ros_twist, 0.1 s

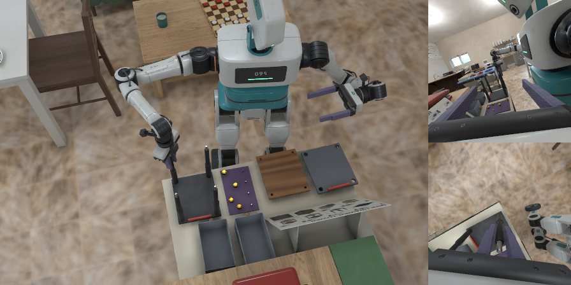R 408 -377 188, 2 3 -100, -89 46 0, 27. L 264 216 334, 20 -98 -7, -96 -18 -19, 128. Base. Camera 1310 -186 1819, -52 -1 -85, 4 100 -3

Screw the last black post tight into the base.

right_twist: {linear: {x: 0.001, y: 0.000, z: 0.000}, angular: {x: 0.00, y: 0.00, z: 1.99}}
right_gripper: {position: 0.027}
left_twist: {linear: {x: 0.000, y: 0.000, z: 0.000}, angular: {x: 0.00, y: 0.00, z: 0.00}}
left_gripper: {position: 0.128}
cmd_vel: {linear: {x: 0.000, y: 0.000}, angular: {z: 0.00}}
